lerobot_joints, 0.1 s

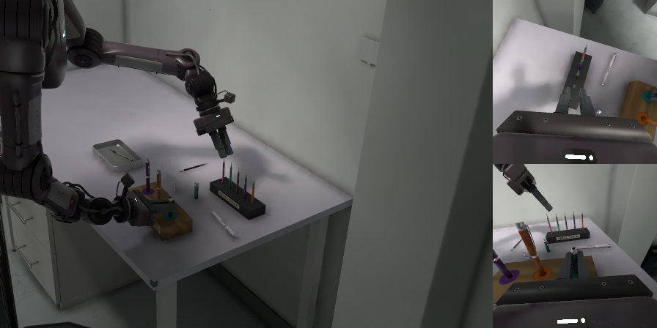R joints -5 8 -69 59 51 16 -151, 374 30 75, 92 33 -21, 34 -94 0, 9. L joints 18 28 -19 73 -58 -30 22, 550 187 141, 32 -41 -85, -79 -62 0, 17. Torso joints 900. Base. Camera 204 -1386 998, 22 85 -48, 97 -22 6
{"right_j1.pos": -5.5, "right_j2.pos": 7.6, "right_j3.pos": -68.7, "right_j4.pos": 58.7, "right_j5.pos": 51.1, "right_j6.pos": 16.4, "right_j7.pos": -150.7, "right_grip.pos": 9, "left_j1.pos": 18.2, "left_j2.pos": 27.7, "left_j3.pos": -18.6, "left_j4.pos": 73.2, "left_j5.pos": -58.2, "left_j6.pos": -30.3, "left_j7.pos": 21.8, "left_grip.pos": 16, "t1.pos": 900.4, "forward.pos": 0.0, "left.pos": 0.0, "turn_left.pos": 0.0}

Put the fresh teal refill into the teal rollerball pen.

{"right_j1.pos": -5.5, "right_j2.pos": 7.6, "right_j3.pos": -68.7, "right_j4.pos": 58.7, "right_j5.pos": 51.0, "right_j6.pos": 16.4, "right_j7.pos": -150.6, "right_grip.pos": 0, "left_j1.pos": 19.6, "left_j2.pos": 26.0, "left_j3.pos": -20.4, "left_j4.pos": 69.0, "left_j5.pos": -55.3, "left_j6.pos": -29.6, "left_j7.pos": 18.9, "left_grip.pos": 16, "t1.pos": 900.4, "forward.pos": -0.1, "left.pos": -0.2, "turn_left.pos": 0.0}
